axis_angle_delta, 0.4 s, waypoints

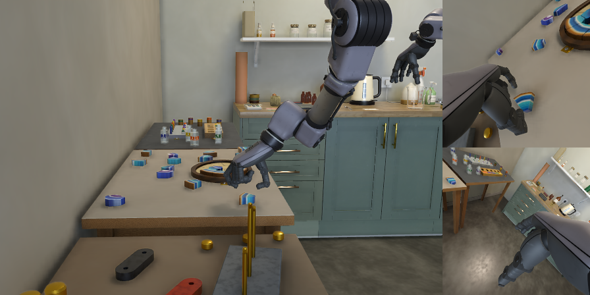R 344 -358 303, 0 0 -100, 100 0 0, 96, tips 15 -12 123, 26 105 124, 5 106 125, -16 106 122, -40 102 103. L 83 348 37, 0 0 -100, -34 -94 0, 30, tips 15 -15 108, 24 -77 110, 5 -44 74, -11 -40 66, -27 -37 60. Base. Camera -933 742 375, 93 -30 -20, -30 -95 0

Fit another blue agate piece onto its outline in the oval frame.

right position: 0.0 0.0 0.0
left position: 0.1 0.0 -2.8; rotation: -0.03 0.27 -0.96 0.2; gripper: 3.0; thumb: 0.0 0.0 0.0; index: 0.0 0.0 0.0; middle: 0.0 0.0 0.0; ring: 0.0 0.0 -0.1; little: 0.0 0.0 0.0
base: 0.0 0.0 0.0
